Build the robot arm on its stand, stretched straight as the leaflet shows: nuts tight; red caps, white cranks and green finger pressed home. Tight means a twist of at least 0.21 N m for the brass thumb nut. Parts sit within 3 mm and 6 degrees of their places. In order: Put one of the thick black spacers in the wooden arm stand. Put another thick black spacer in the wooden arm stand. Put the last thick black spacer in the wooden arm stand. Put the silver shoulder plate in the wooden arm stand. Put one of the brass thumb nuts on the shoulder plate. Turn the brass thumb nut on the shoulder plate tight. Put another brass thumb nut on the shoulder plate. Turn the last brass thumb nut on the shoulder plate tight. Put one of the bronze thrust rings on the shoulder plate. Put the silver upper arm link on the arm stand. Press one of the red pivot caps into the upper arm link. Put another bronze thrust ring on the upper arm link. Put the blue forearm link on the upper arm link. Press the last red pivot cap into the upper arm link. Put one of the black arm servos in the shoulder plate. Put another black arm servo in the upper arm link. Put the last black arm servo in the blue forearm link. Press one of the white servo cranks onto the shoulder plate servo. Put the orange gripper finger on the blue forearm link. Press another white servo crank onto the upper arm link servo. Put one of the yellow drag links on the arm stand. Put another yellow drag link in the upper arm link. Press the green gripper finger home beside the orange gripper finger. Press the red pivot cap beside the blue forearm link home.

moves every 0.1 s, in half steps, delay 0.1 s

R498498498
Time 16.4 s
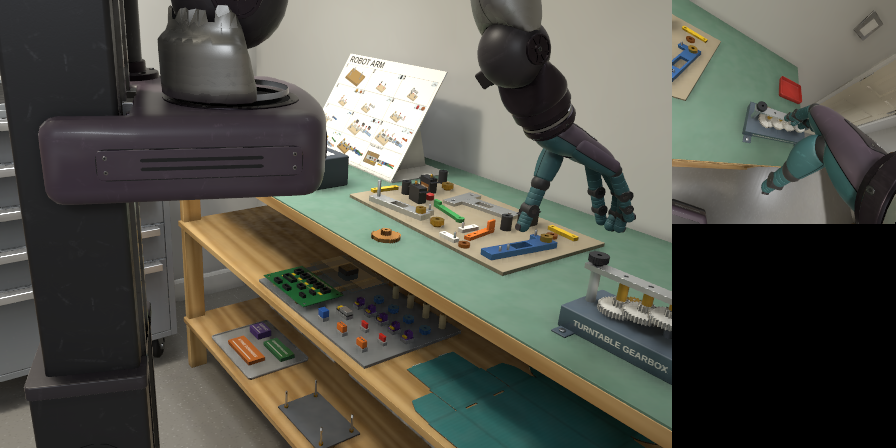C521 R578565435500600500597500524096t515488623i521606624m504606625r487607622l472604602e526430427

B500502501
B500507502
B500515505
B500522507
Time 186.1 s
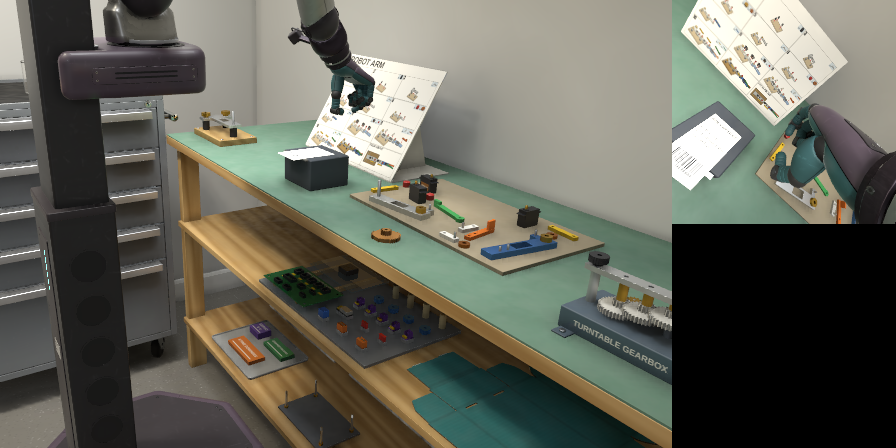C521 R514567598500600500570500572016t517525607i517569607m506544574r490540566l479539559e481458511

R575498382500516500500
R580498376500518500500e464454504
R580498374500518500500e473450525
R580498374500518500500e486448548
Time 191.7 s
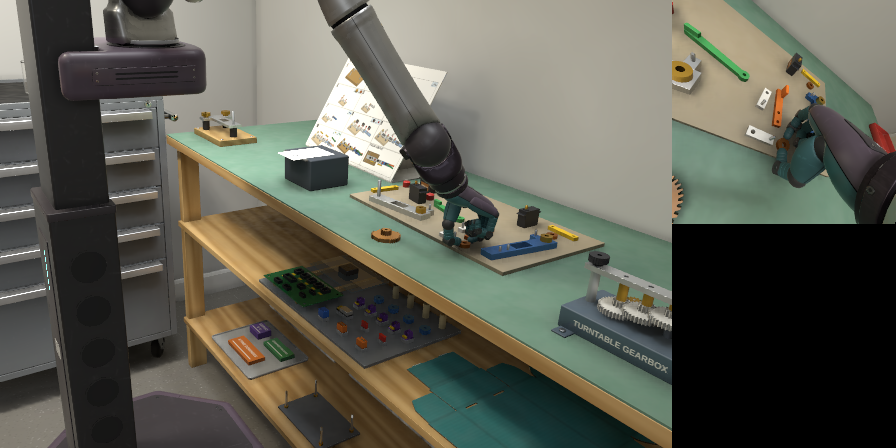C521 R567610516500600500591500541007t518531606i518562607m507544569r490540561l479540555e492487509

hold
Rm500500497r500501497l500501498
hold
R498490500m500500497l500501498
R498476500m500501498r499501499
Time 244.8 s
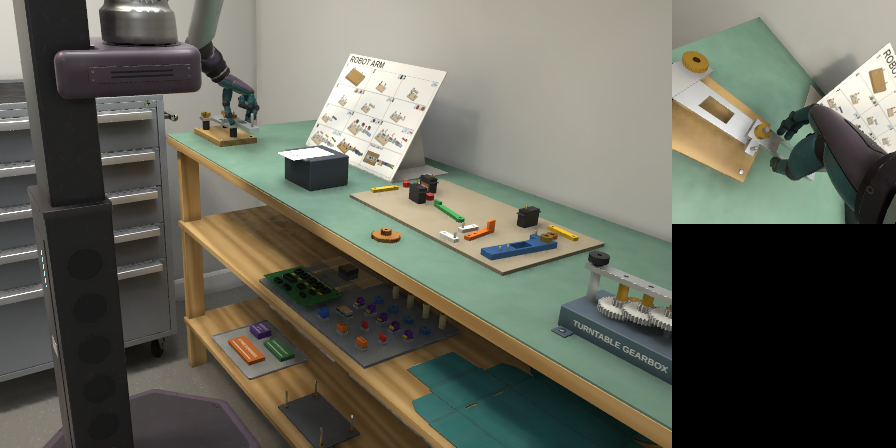C521 R437592700507599490582499557035t515521624i524572626m507572625r490541560l478540555e439477631

R500474496502500502500r500500502l500500502
R500444496r500500502l500500502
R500410496502500504500r500500502
R511386489502498504500r500500502e525420457
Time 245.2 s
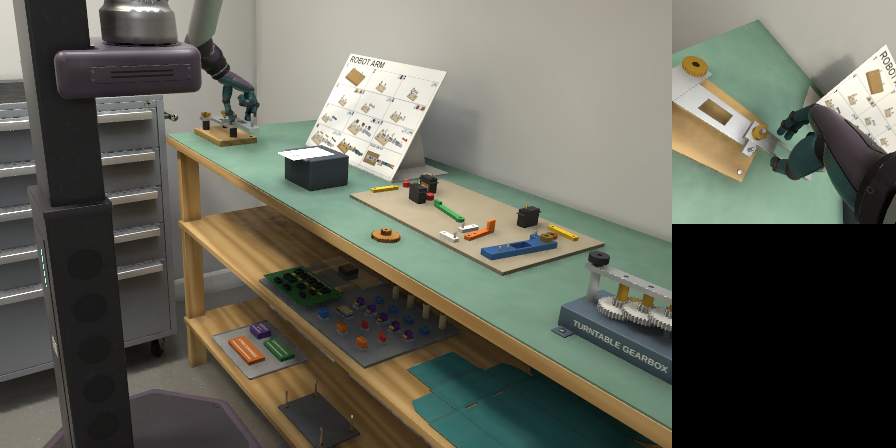C521 R437589700507599491582499557035t515522624i524572626m507572625r490540564l479539558e439474630

R531376472504492504500e539406439
R555392451504486504500
R582418430502478504500
R599446416502474504500
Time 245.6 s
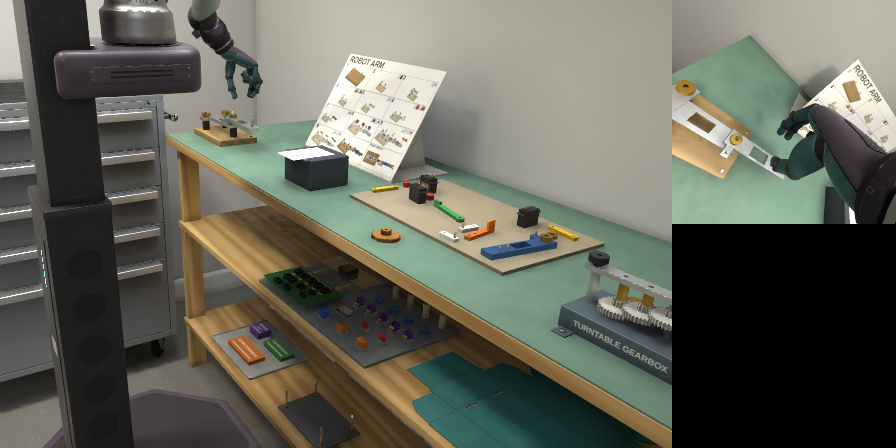C521 R441571697505600493581500559035t515522624i524572626m507572625r490540566l479539559e444459621

R608464407503472506500e567430401
R611474402503470506500e565440400
R611478402503470506500e560448398
R613478400502470504500e551454399
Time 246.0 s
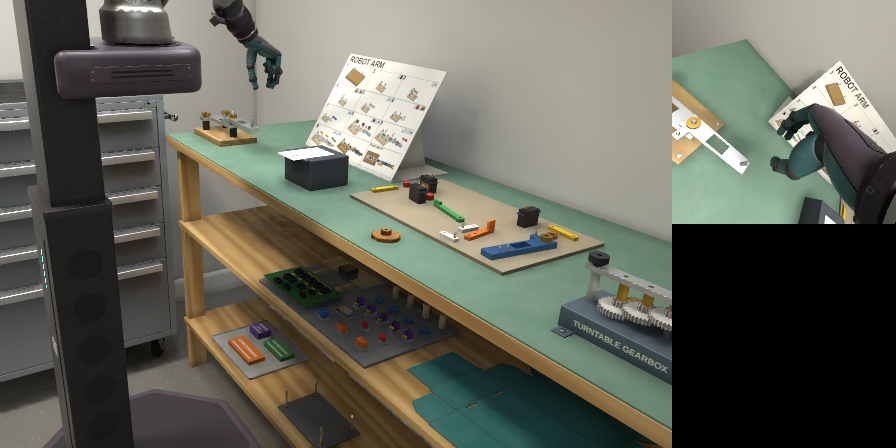C521 R458563684504600496571500571035t515522624i524572626m507572625r490540566l479539559e455446606

R613478402502470504500e544460398
R613478400502470504500
R613480400502470504500
R604480407502472504500
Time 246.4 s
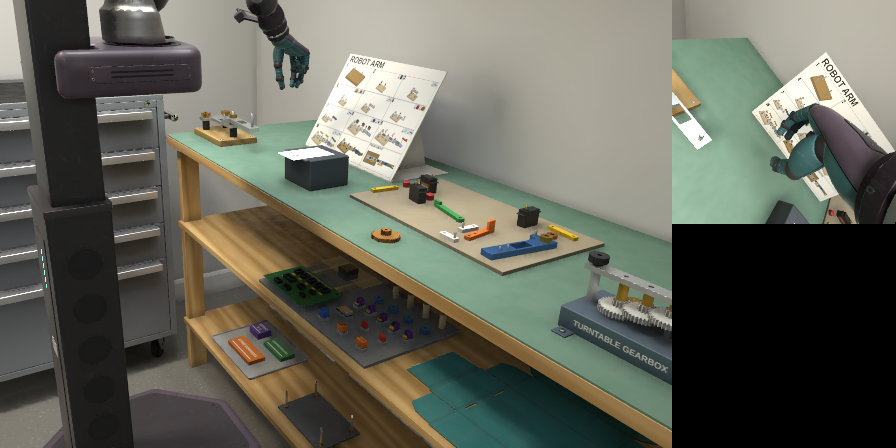C521 R476560668502600498557501582035t515522624i524572626m507572625r490540566l479539559e462439589

R591482421504476504500
R566486442504482504500
R538492463
hold
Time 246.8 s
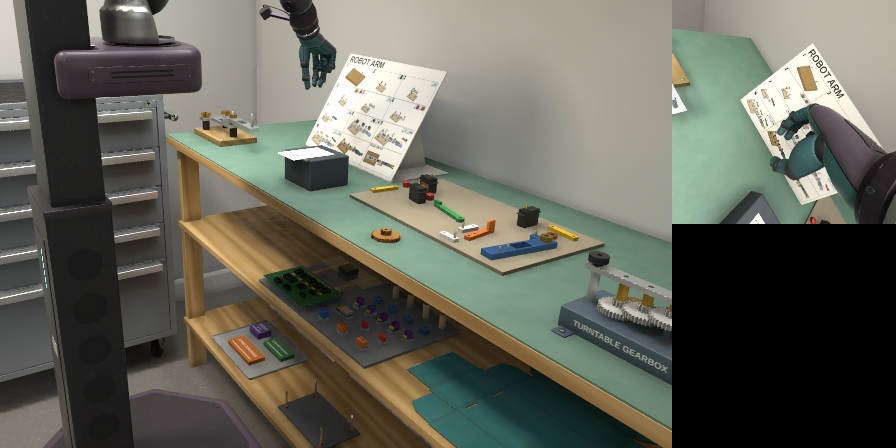C521 R492557655500600500545500589035t515522624i524572626m507572625r490540566l479539559e466436577

R503498494
hold
hold
hold
hold
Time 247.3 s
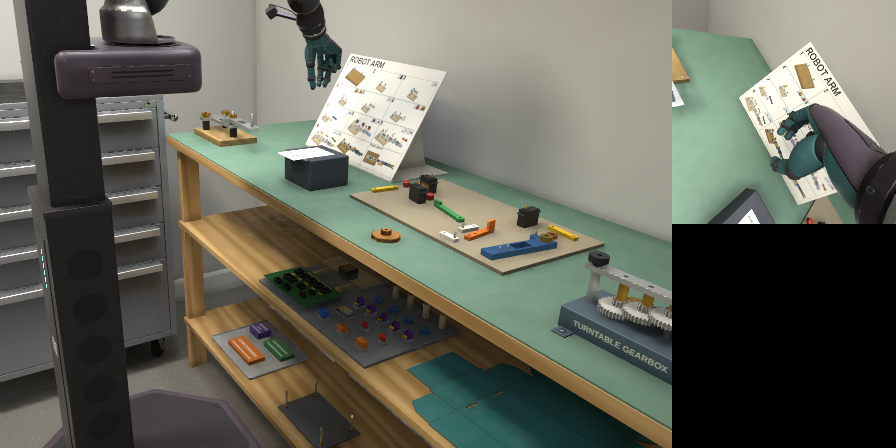C521 R494557653500600500543500590035t515522624i524572626m507572625r490540566l479539559e466436576

Rt500496501i499505501m499496498
Rt500486502i497516502m498484487
Rt500475500i494526500m499476471
Rt500472498i493527497m500478457
Rt500479497i494518496
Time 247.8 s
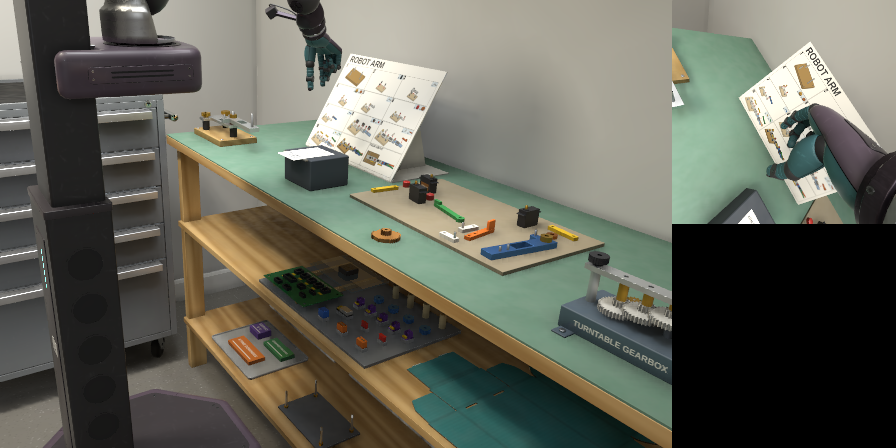C521 R494557654500600500543500590053t515503626i520593627m505550603r490540566l479539559e466436576

Rm501499483
Ri499502499m500500493
hold
Rm500499497
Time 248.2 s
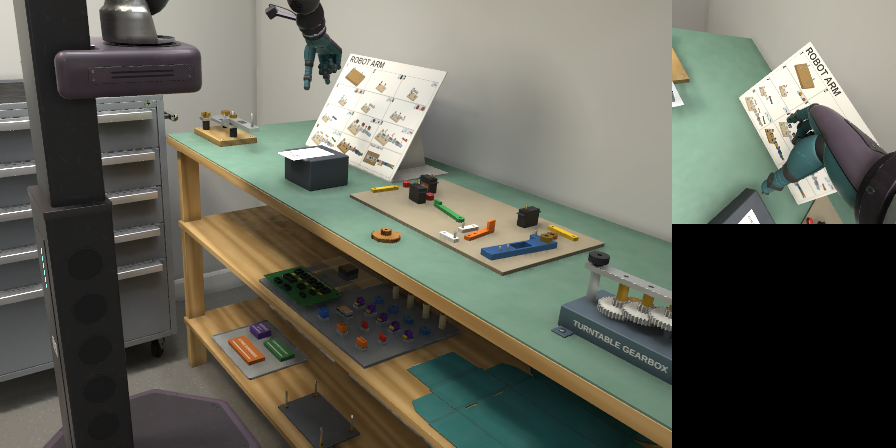C521 R494557654500600500543500590072t515488623i515605624m506545576r490540566l479539559e466436576

R502500496
R507500495500500498500
R515500492498502496500
R523500487497502494500e502502500
R532500482497502492500e507504493
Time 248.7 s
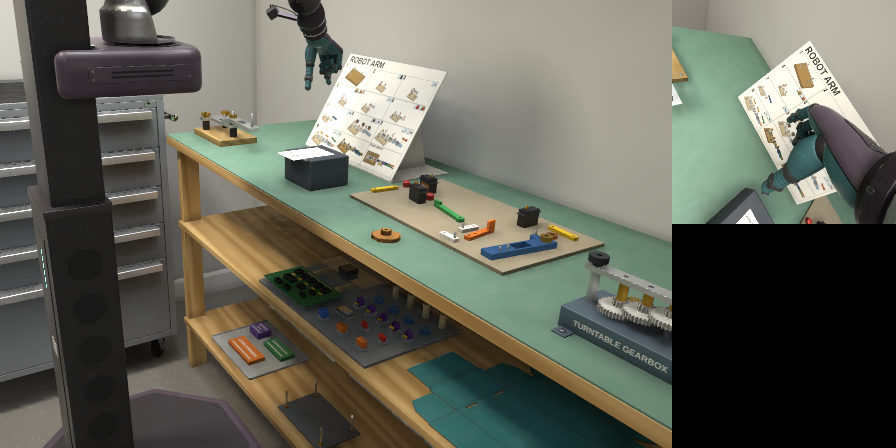C521 R495557653501600500544500590072t515488623i515606624m506544574r490540566l479539559e466436576

R542500477495502491500e516508486
R553502470493504489500e518508484
R558504465490504487500e520510482
R563506456488504487500e522512479
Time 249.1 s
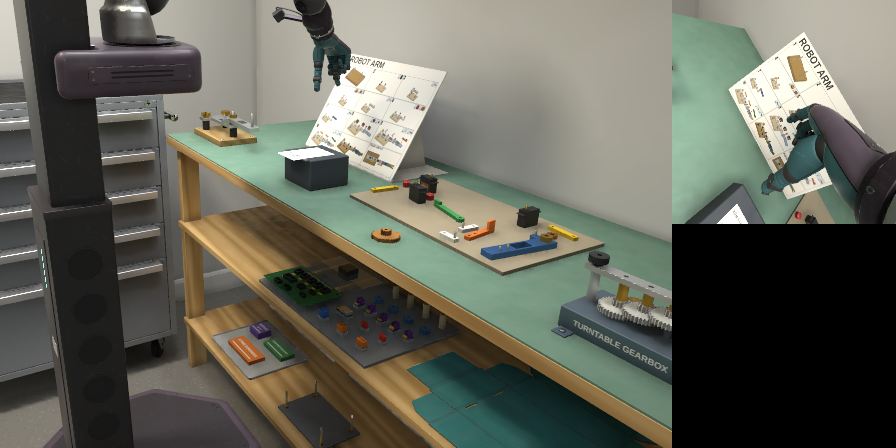C521 R501557650505600497545500589072t515488623i515606624m506544574r490540566l479539559e468436575

R566506448486504488500e523512475
R569508439482504488500e525514473
R568510431481502490500e527516469
R568512426477500495500e528516466
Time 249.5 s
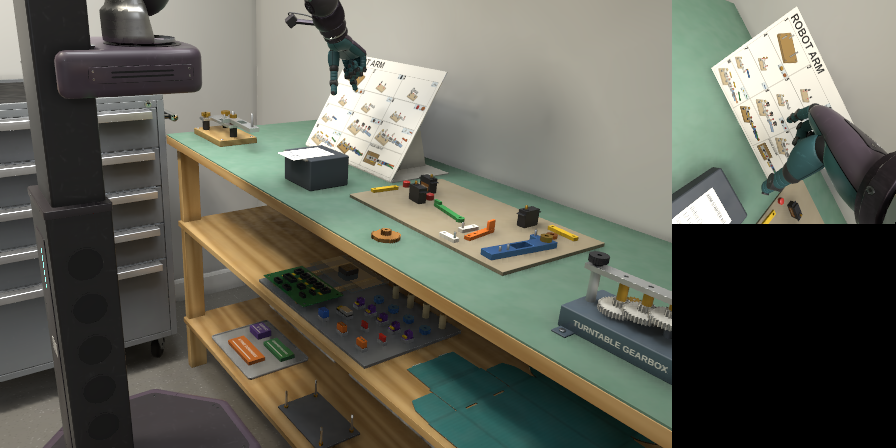C521 R512559642512599489547504588072t515488623i515606624m506544574r490540566l479539559e471438571

R565514418475500497500e528518462
R556516415476498501500e528518460
R550516412476496505500e527520457
R542516410477492509500e525520455
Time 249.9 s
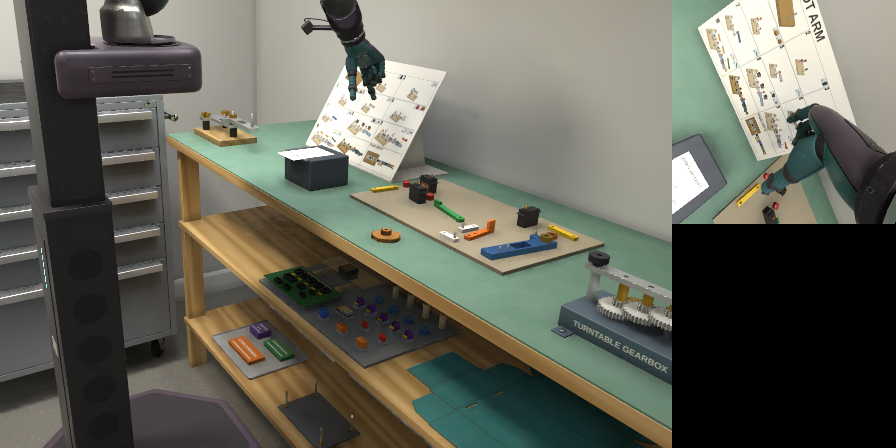C521 R523561629514596477548514587072t515488623i515606624m506544574r490540566l479539559e475441565

R534516411479490513500e525520453
R524516415482486518500e524522451
R519514421486484520500e522522449
R512512428493480523500e520522447
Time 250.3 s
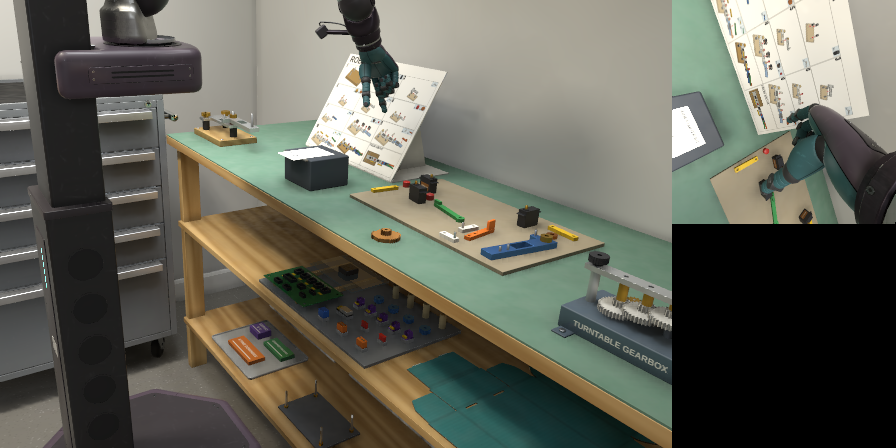C521 R529564615510593466542527586072t515488623i515606624m506544574r490540566l479539559e479444557

R507508437499478522500e518522448
R504504445505476522500e516522446
R503500453509476521500e514522448
R503496459514474518500e512522448
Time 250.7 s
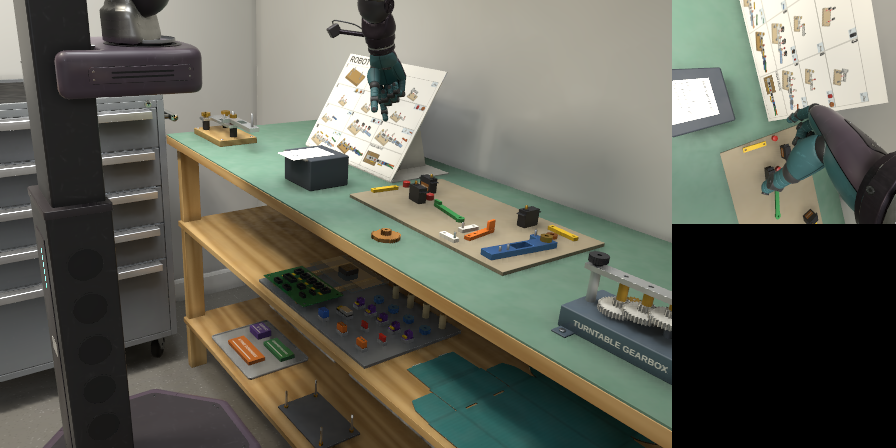C521 R531565604502593464528534590072t515488623i515606624m506544574r490540566l479539559e482447549

R504492469520474516500e510520450
R505490473524474513500e509520453
R508486481525476509500e507520455
R508484485527478507500e505518459
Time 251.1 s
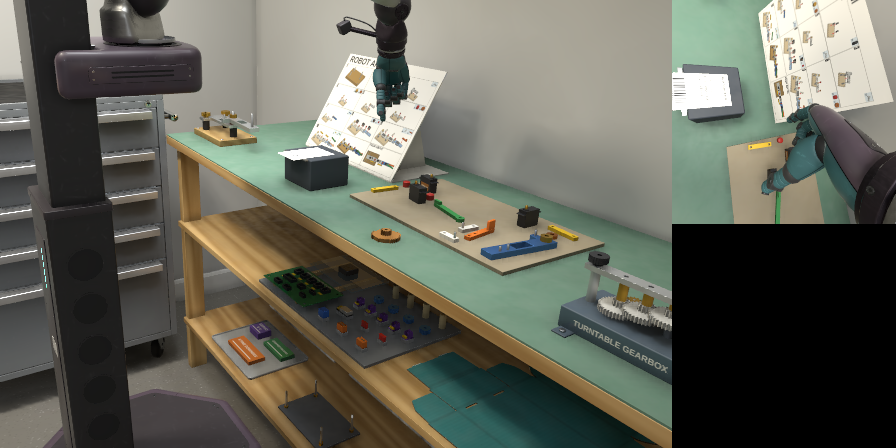C521 R531565599498596473512528595072t515488623i515606624m506544574r490540566l479539559e484450540

R509482489527480503500e503516461
R509482491526484501500e502514466
R511482493524486499500e500514470
R511484495522488497500e501512476
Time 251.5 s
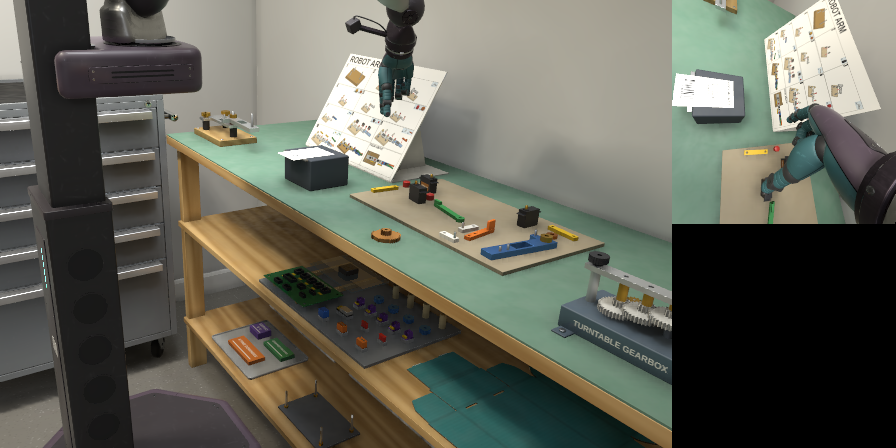C521 R533562597497599487500513599072t515488623i515606624m506544574r490540566l479539559e484452534

R510486497518490496500e502510480
R508486497514492496500e500508484
R504490498510496497500e501506488
R502494498506498499500e501504494
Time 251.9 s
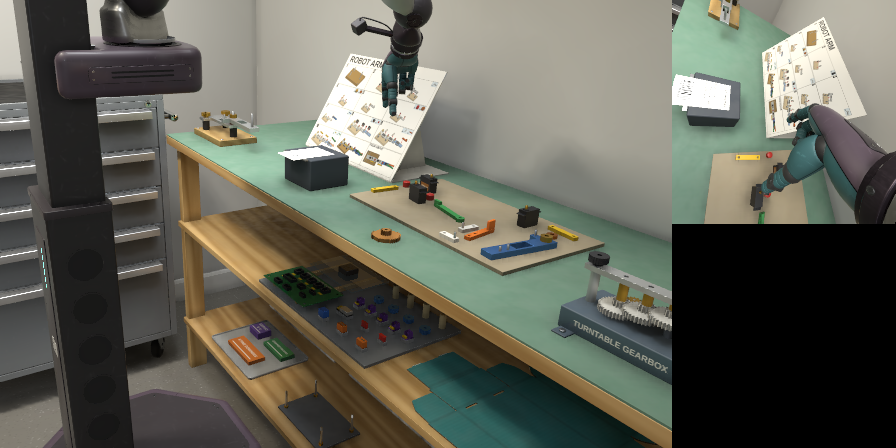C521 R535560597500600497494503600072t515488623i515606624m506544574r490540566l479539559e484454530

hold
hold
hold
hold
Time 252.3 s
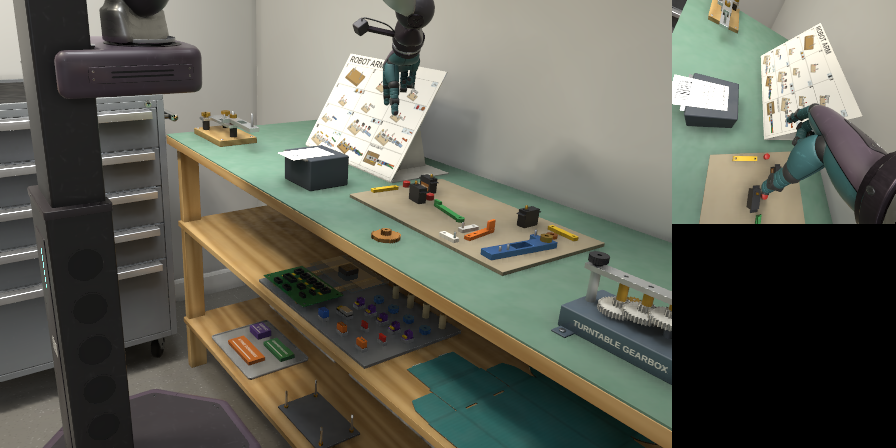C521 R536560597500600500493500600072t515488623i515606624m506544574r490540566l479539559e484454529

hold
R496498500
R496498502
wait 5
R518510514t500505501i500496501
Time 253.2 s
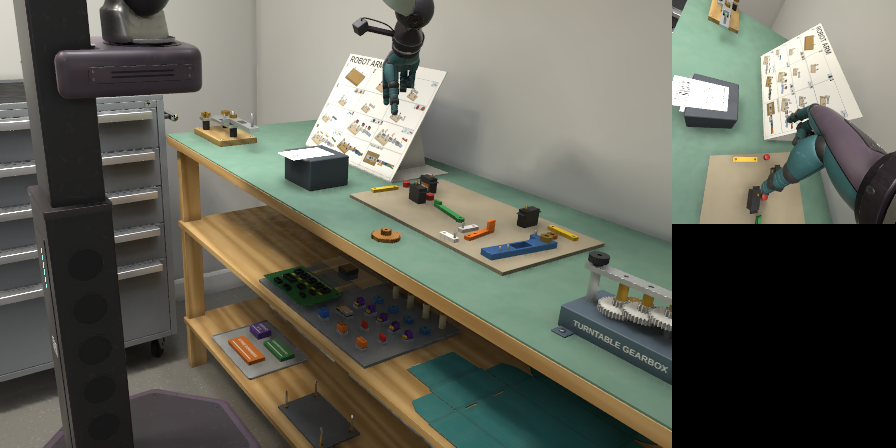C521 R536560597500600500493500600072t515488623i515606624m506544574r490540566l479539559e484454529

R542524529t501516501i500482498
R564548545t500516499
R572568550t500513495i500485490
R559592541t500510489i501487485
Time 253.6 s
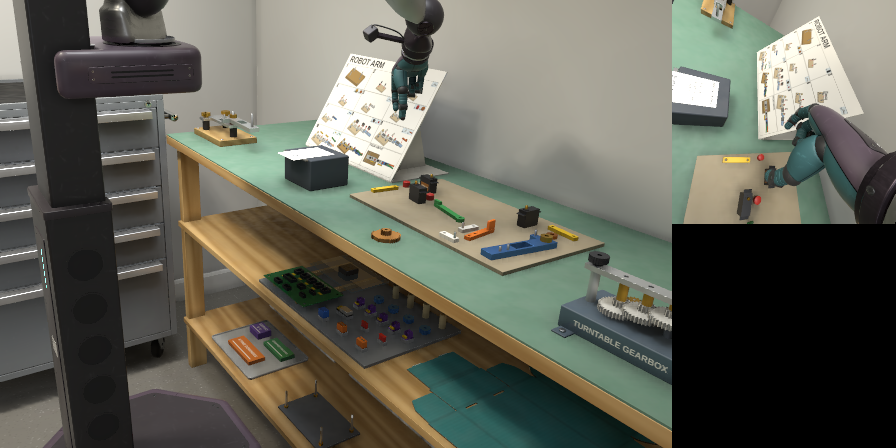C521 R543564602499600500493500600047t515503623i515588622m506544574r490540566l479539559e488459533

R542610529t501511484i501489487
R522622516t501512487i501490493
R509626507t501513493i501491499
R500612502t501510498i501495500
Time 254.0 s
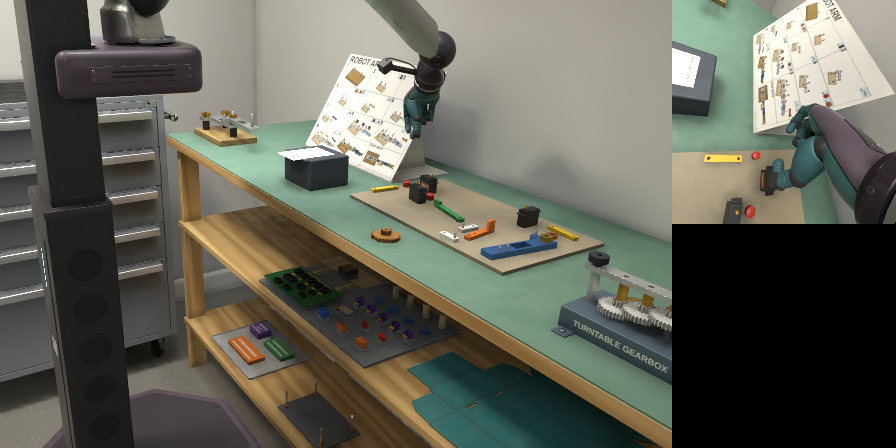C521 R550582607499600500493500600026t516518607i516573608m506544574r490540566l479539559e496476540

R498592500t500503500i500495500
R498558498i500498500
Rt500499500
Rt500503500
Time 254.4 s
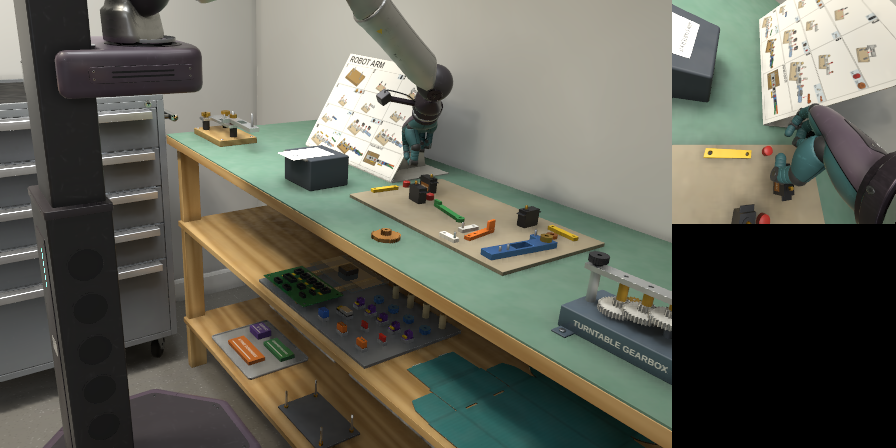C521 R550596607499600500493500600018t517523607i517568608m506544574r490540566l479539559e499488541

Rt500501499i500498499
Rt500505498i501494498m500500498r500500499l500500499
Rt500502499i500498499m500499500r499500500l501500500
R498510500t501506498i501495498m500500498r500500498l500500499
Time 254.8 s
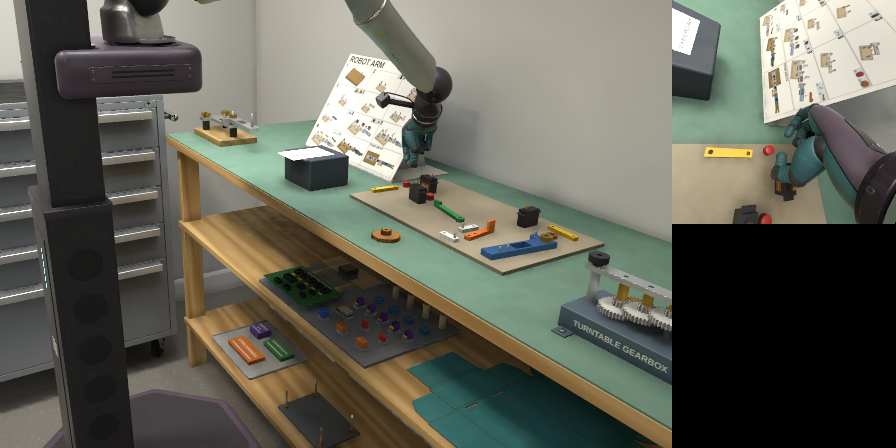C521 R550597607500600500493500600012t517526606i518564607m506544573r490540565l478539559e500489541

R498530500t500500501i499503501m500500501r500500501l500500501
R498546500
R498552500m500500502
R496550500
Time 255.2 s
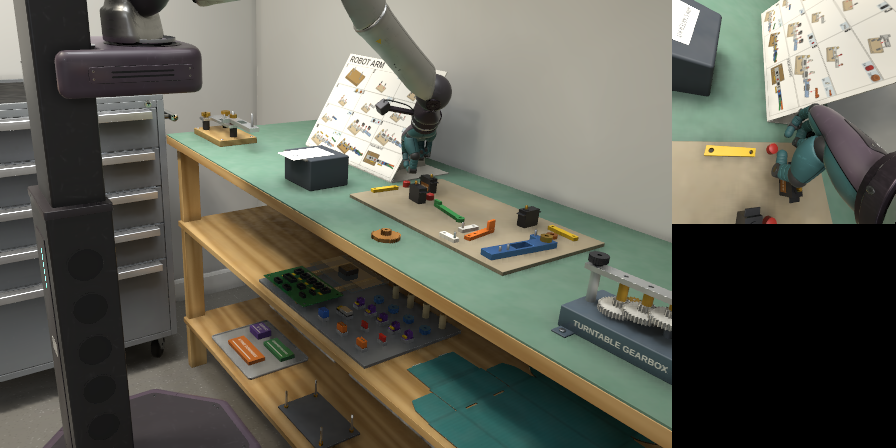C521 R550602607500600500493500600012t517528606i517566608m506543574r490540566l478539560e500492542

R498544500
R498534500
R498522498
hold
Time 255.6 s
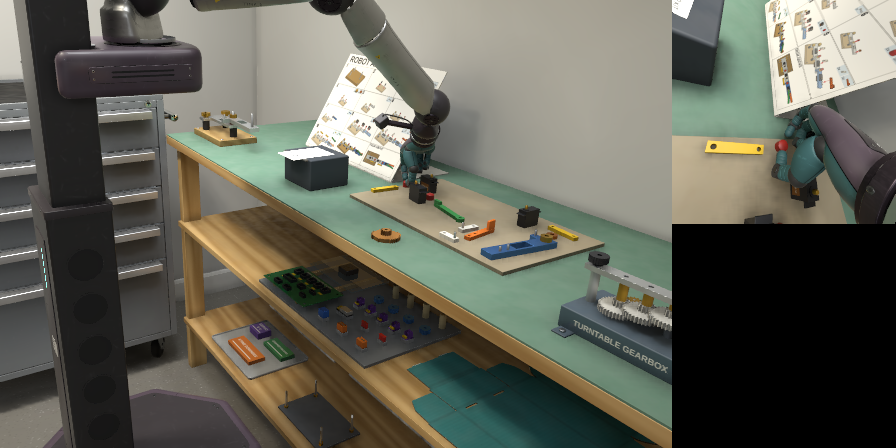C521 R550609607500600500493500600013t517527606i517567608m506543574r490540566l478539560e501499543

R498502498
hold
R498498500
Rt501505500i501495500
hold
Ri501495500
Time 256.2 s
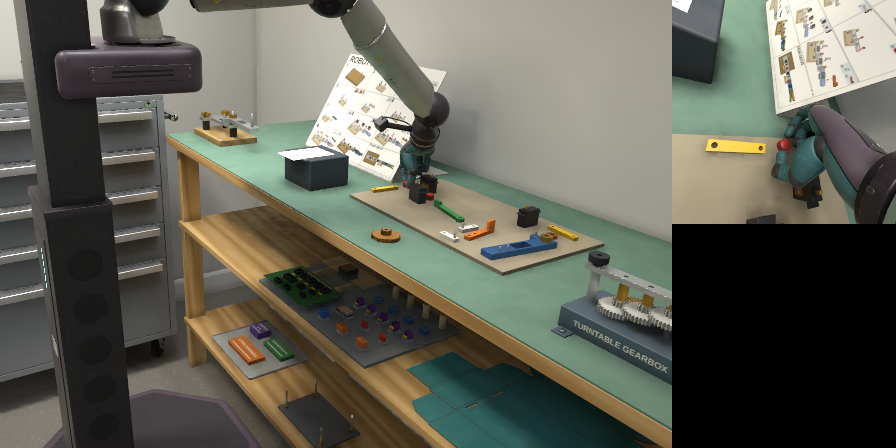C521 R550610607500600500493500600011t517528606i517566608m506543574r490540566l478539560e501500543

Ri500495500
Rt500498499i500498499
Rt500501498i501496497m500500498r500500498l501500498
Rt500506497i501494496m500500497r500500497
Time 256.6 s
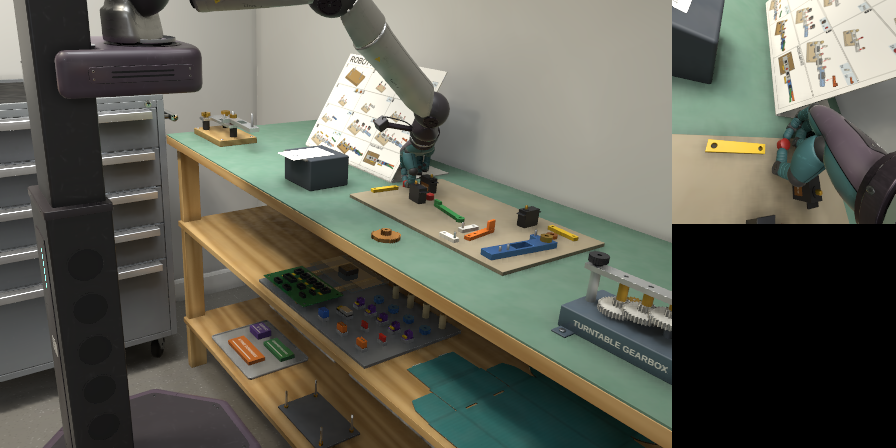C521 R550610607500600500493500600007t518530606i518561608m506543574r490540566l478539560e501500543

Rt501507497i501494497m500500497l501500497
Rt501508497i501493497m500500497r500500497
Rm500500497r500500497l500500497
Ri501492497m500500497r500500497
